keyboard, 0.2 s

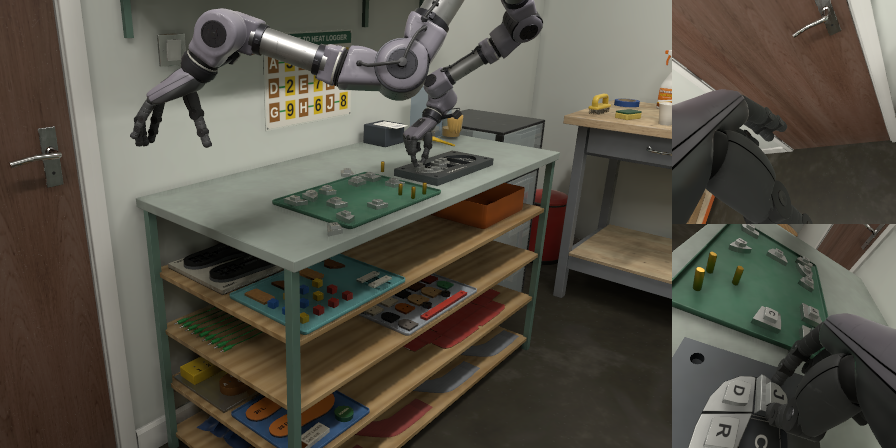R 267 490 1879, 2 100 -8, -85 -2 -52, 7, tips 14 32 124, 22 64 126, 5 44 63, -12 43 56, -28 40 51. L -296 256 1127, 0 100 0, 98 0 -20, 96, tips 15 12 123, 26 -105 124, 5 -106 125, -16 -106 122, -40 -102 103. Base. Camera 1389, 0 35 94, 100 -1 0

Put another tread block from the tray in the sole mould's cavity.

R> a1 f1 w1 x7
